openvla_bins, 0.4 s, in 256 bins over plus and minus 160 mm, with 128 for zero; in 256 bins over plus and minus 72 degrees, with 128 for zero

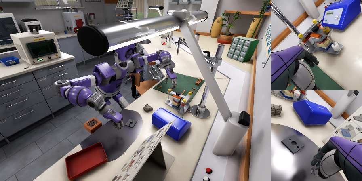R -114 221 821, 2 84 54, 97 11 -21, 2, tips 15 38 125, 23 55 126, 6 56 126, -10 40 66. L 299 -50 1168, 1 84 54, -48 -47 74, 75, tips 15 -1 125, 24 -92 126, 6 -92 126, -10 -40 66. Base. Camera 690, -2 -84 -54

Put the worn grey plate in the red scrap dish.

144 119 141 128 133 131 96 128 111 128 128 145 128 128 145 128 128 128 128 128 128 128 128 128 128 200 128 128 128 128 128 128 128 128 128 128 128 128 128 128 128
